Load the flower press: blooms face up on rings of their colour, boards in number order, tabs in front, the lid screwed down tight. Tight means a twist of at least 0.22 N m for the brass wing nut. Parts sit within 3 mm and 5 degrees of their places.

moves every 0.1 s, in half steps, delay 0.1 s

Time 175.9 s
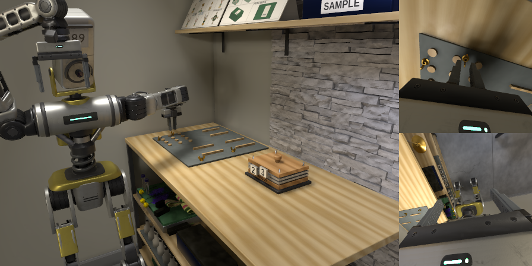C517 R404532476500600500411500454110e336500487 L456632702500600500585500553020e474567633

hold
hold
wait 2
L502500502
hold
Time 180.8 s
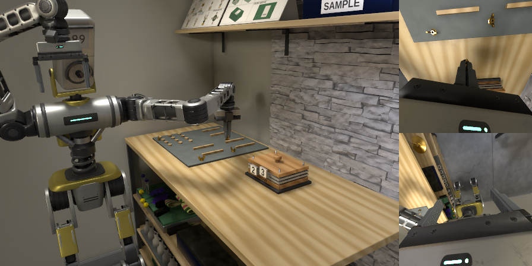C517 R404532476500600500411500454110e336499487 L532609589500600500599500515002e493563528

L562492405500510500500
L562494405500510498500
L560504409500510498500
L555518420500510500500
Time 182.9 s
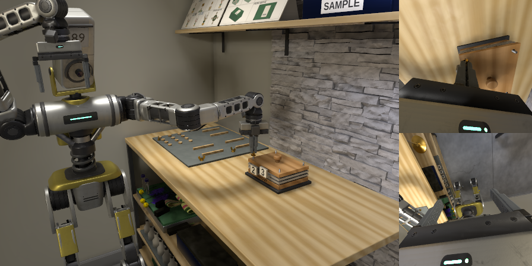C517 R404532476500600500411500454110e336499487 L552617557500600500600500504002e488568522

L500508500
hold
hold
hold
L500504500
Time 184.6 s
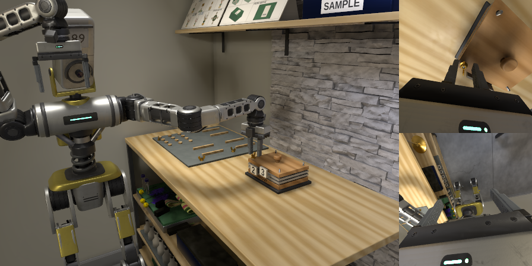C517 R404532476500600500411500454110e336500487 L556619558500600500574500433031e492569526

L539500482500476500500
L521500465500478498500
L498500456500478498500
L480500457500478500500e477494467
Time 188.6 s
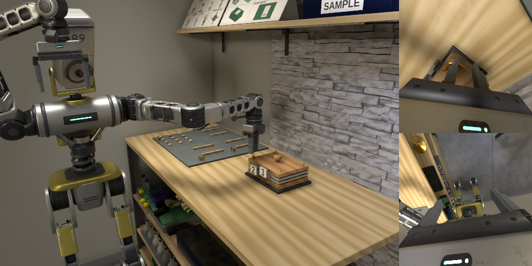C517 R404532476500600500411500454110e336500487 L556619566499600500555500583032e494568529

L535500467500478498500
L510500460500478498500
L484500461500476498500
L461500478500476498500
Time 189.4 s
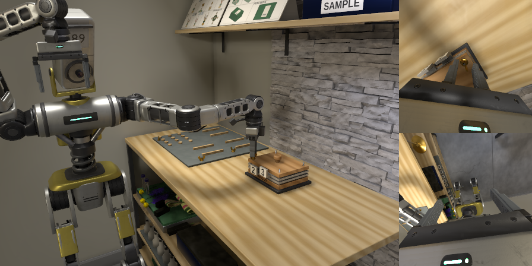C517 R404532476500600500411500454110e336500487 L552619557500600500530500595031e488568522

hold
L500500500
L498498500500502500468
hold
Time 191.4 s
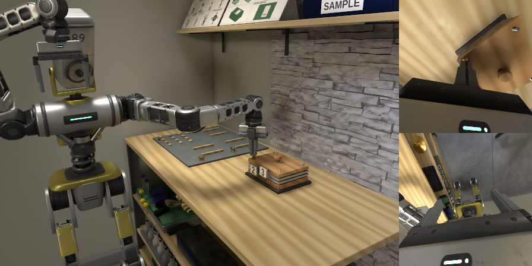C517 R404532476500600500411500454110e336499487 L552619557501600500584499446004e488569522

L498500498500560502504
L500500500500480500504
hold
L500500500500486500504
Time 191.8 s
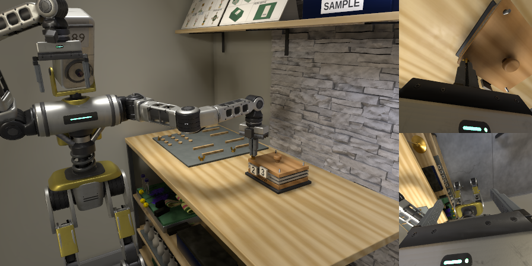C517 R404532476500600500411500454110e336500487 L552619557500600500580500441003e488569522

hold
hold
L500500500500500500523
hold
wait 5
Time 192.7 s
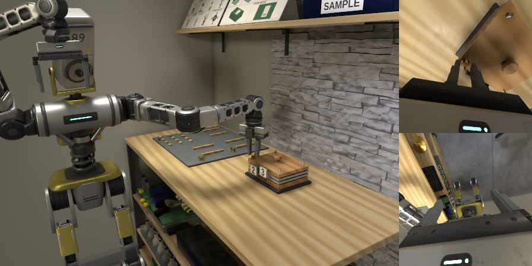C517 R404532476500600500411500454110e336500487 L552619557500600500580500441026e488569522

hold
L489472512500496500494
L471450531500492500500
L443458562500486500500e492480492
L420482587500482500500e494494492
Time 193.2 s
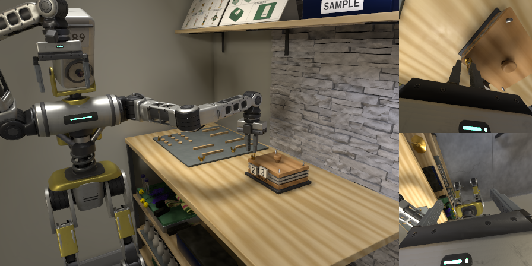C517 R404532476500600500411500454110e336500487 L548612561501600500583500444020e487566521

L408500602500478500500e502502502
L404508606500478500500e511506514
L404512606500478502500e521508525
L404514606500478502500e530506537
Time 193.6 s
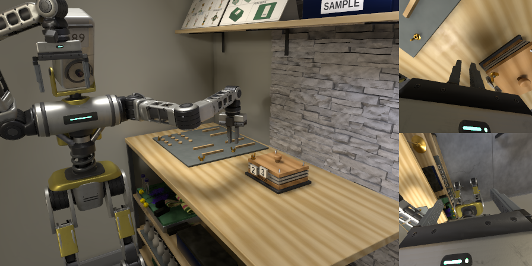C517 R404532476500600500411500454110e336499487 L528612582501600500590499457020e489567523

L404514606502478502500
L404514606502478502500
L404512604500476502500
L404512604500476500500
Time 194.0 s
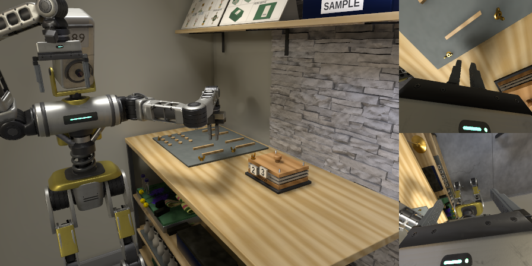C517 R404532476500600500411500454110e336500487 L508615605501600500596499473020e498567536

L404512604500478500500
L406512604502478502500
L406512604502478502500
L406514604500478500500
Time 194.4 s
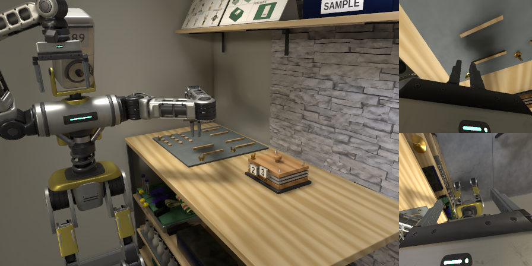C517 R404532476500600500411500454110e336500487 L487618627500600500599500490020e506567561

L406514604500478500500
L404512604500478502500
L404510604502478502500
L404512604502478500500
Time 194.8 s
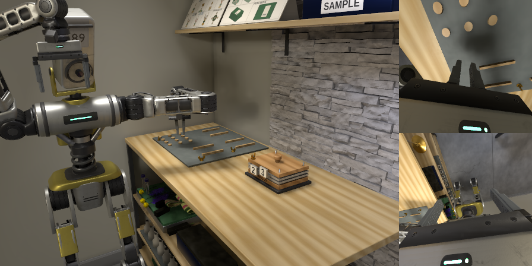C517 R404532476500600500411500454110e336500487 L467621649500600499600500506020e503566592

L406512604502476500500
L406514602500476500500
L412524596500480500500
L423536585502482500500
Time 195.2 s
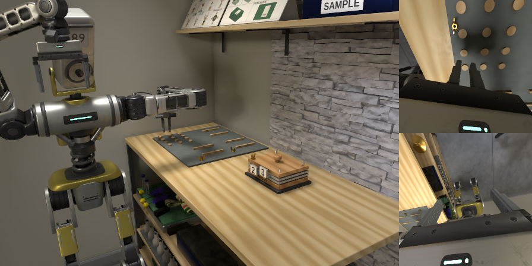C517 R404532476500600500411500454110e336500487 L447624671500600499597500522020e490567618

L452542556502488500500
L481540525502494502500
L498524506
L502510500
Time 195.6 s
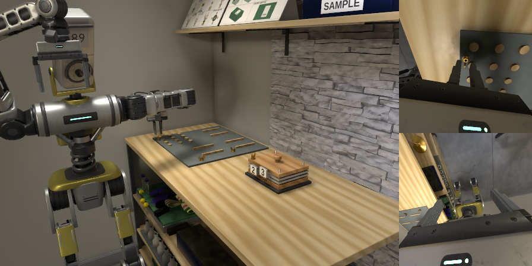C517 R404532476500600500411500454110e336500487 L438632681500600500596500529020e483569625

hold
hold
L502512500
L500522500
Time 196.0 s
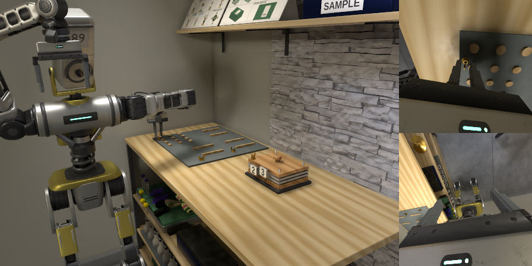C517 R404532476500600500411500454110e336500487 L438633681500600500596500529020e483569625

L500520500
L500510500
hold
hold
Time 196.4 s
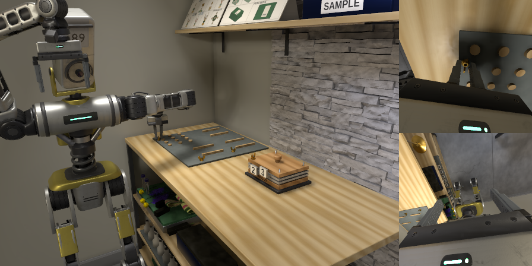C517 R404532476500600500411500454110e336500487 L438636681500600500596500530020e483570625

L500500500500500500480
hold
hold
hold
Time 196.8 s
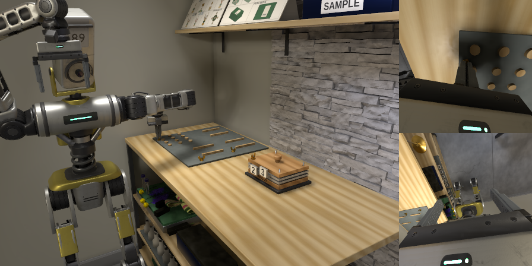C517 R404532476500600500411500454110e336500487 L438636681500600500596500530002e483570625

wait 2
L500486500
L500472500
L500468500
L500474500
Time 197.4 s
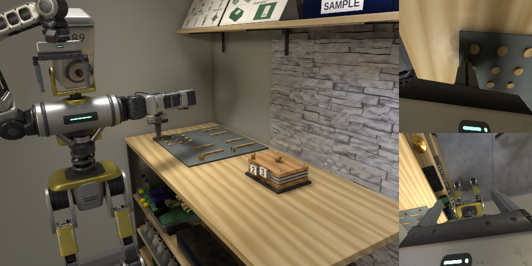C517 R404532476500600500411500454110e336500487 L438632681500600500596500529002e483569625

L500484500
hold
hold
hold
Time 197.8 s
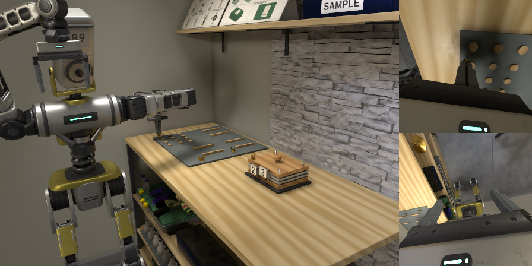C517 R404532476500600500411500454110e336500487 L438630681500600500596500529002e483569625

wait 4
B503500500
B511500500
L500500498 B523500500
B536500500
B546500501
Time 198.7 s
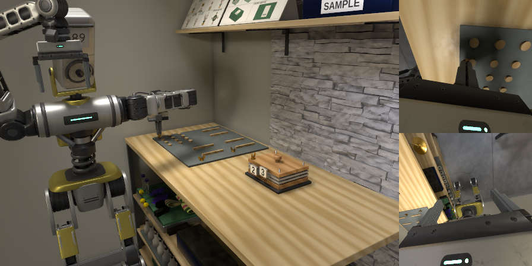C517 R407532470500600499411500454110e340500479 L441630675500600500596500530002e487569617

B554500501
B560500501
B565500501
B566500501
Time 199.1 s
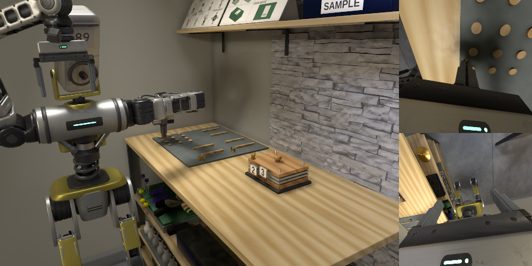C517 R418532449500600499411500454110e352500457 L451630654500600500595500530002e499569595

L500500500 B564500500
B560500500
B554500501
B546500501
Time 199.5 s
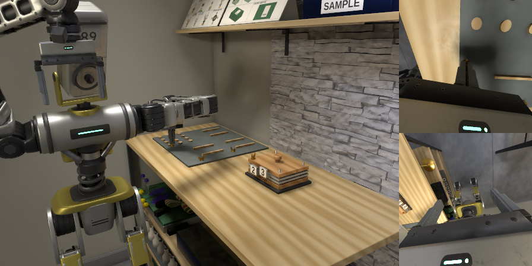C517 R431532425500600500411500454110e364500434 L464630630500600500595500530002e511569572

B536500500
B525500500
B513500500
hold
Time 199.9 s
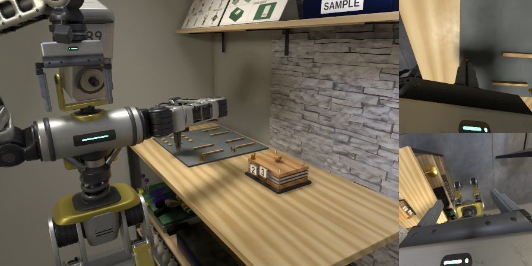C517 R437532412500600500412500453110e370500423 L470630617500600500595500530002e516569561

hold
hold
hold
hold
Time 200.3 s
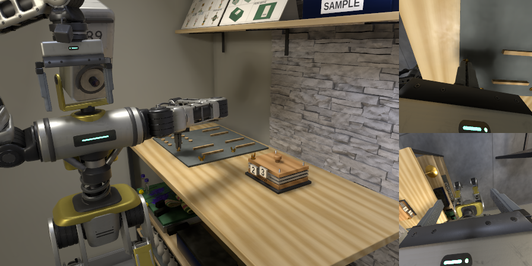C517 R437532412500600500412500453110e369500423 L470630617500600500595500530002e516569562

hold
L500494500
L506466496
L519436487
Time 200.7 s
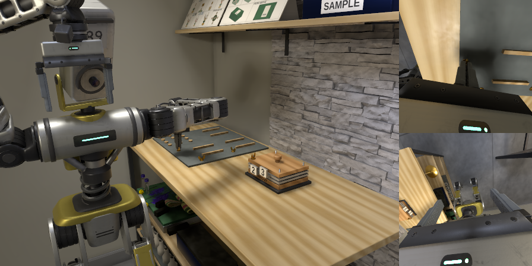C517 R437532412500600500412500453110e370500423 L470629617500600500595500530002e516568561

L557436466500502500500
L594454442
L613470429
L617480425498502500500
